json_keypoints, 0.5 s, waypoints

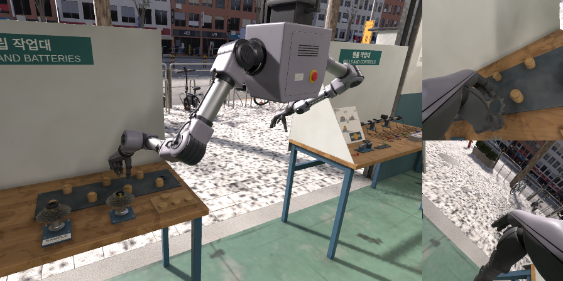R 372 -509 202, 0 0 -100, 100 0 0, 96, tips 15 -12 123, 26 105 124, 5 106 125, -16 106 122, -40 102 103. L 434 503 134, 1 1 -100, -98 -21 -2, 44, tips 15 -16 124, 23 -75 125, 5 -76 125, -12 -43 56, -28 -40 50. Base. Camera -620 846 666, 74 -59 -33, -62 -79 3
{"right": {"points": [371.5, -509.6, 322.0, 313.5, -509.5, 202.0, 429.5, -509.4, 202.0], "thumb": [15.0, -12.1, 123.1], "index": [25.9, 105.4, 124.4], "middle": [5.0, 106.3, 125.3], "ring": [-16.1, 106.2, 121.7], "little": [-39.7, 102.0, 103.2]}, "left": {"points": [432.6, 502.0, 253.7, 403.0, 496.4, 133.2, 465.7, 509.7, 134.3], "thumb": [15.3, -16.5, 124.3], "index": [23.0, -75.3, 125.4], "middle": [5.0, -75.8, 125.4], "ring": [-11.8, -43.4, 55.6], "little": [-27.7, -40.1, 50.5]}, "base": [0.0, 0.0, 0.000]}

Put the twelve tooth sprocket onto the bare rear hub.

{"right": {"points": [371.1, -509.7, 322.1, 313.1, -509.7, 202.1, 429.1, -509.7, 202.1]}, "left": {"points": [383.3, 527.5, 253.7, 363.8, 515.5, 133.3, 406.0, 542.7, 134.2], "thumb": [16.0, -26.0, 123.1], "index": [23.1, -71.1, 125.1], "middle": [5.0, -71.4, 124.3], "ring": [-11.6, -43.5, 55.6], "little": [-27.3, -39.4, 50.9]}, "base": [0.1, 0.4, 0.000]}
